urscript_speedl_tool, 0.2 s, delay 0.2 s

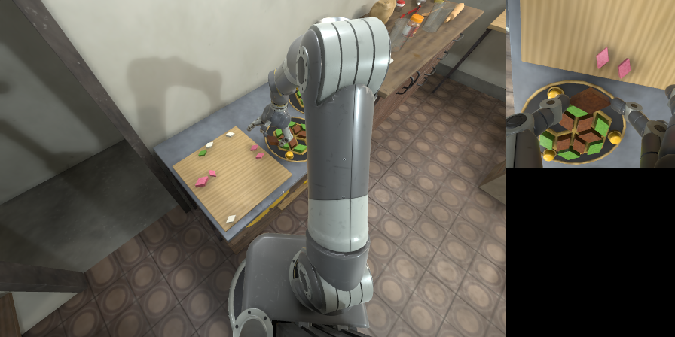R 89 676 589, -2 100 1, -78 -2 63, 63, tips 0 -44 175, 30 113 165, 0 42 178, -30 114 166. Camera 783, 0 84 54, 100 0 0

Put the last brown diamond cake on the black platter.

speedl(in_tool([-0.216, -0.114, 0.028, 0.00, -0.05, 0.27]), a=5)
rq_move(174)
set_thumb([0.000, 0.000, 0.000])
set_index([0.000, 0.000, 0.000])
set_middle([0.000, 0.000, 0.000])
set_ring([0.000, 0.000, 0.000])
